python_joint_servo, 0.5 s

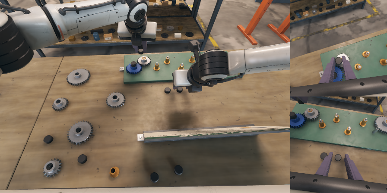R joints 99 39 -118 115 -126 61 87, 521 -157 854, 50 2 -86, 5 -100 0, 42. L joints 90 5 -94 58 69 -66 -129, 684 10 918, 49 -6 -87, -12 -99 0, 25. Torso joints 342. Base. Camera 143 -1 1301, 59 -1 -81, -1 -100 0
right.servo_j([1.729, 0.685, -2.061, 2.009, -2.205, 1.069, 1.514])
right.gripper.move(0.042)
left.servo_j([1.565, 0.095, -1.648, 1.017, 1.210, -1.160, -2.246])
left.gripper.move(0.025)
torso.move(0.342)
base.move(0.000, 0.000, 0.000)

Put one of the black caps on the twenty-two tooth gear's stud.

right.servo_j([1.729, 0.685, -2.060, 2.006, -2.198, 1.068, 1.507])
left.servo_j([1.532, 0.042, -1.653, 0.943, 1.188, -1.126, -2.254])
left.gripper.move(0.000)
